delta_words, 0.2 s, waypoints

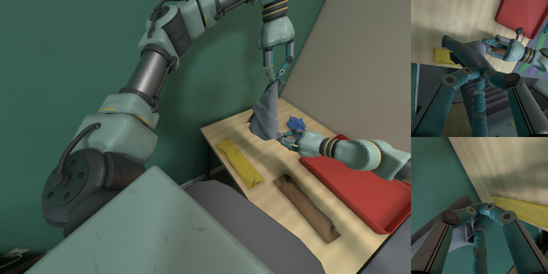R 307 438 355, -45 56 69, -54 45 -71, 0, tips 0 -7 148, 7 2 148, -8 5 149. L 226 221 438, 28 93 -24, 93 -33 -16, 1, tips 0 8 148, 5 -4 148, -8 -5 149. Base. Camera 591, 0 77 64, 100 0 0

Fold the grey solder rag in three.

R right 5 up 21 near 16 tipnear 3 tipright 2 open 6t500514492i482492489m519488488 L left 4 down 18 away 12 tipnear 1 cw 2 open 3t500486492i485510489m519512488
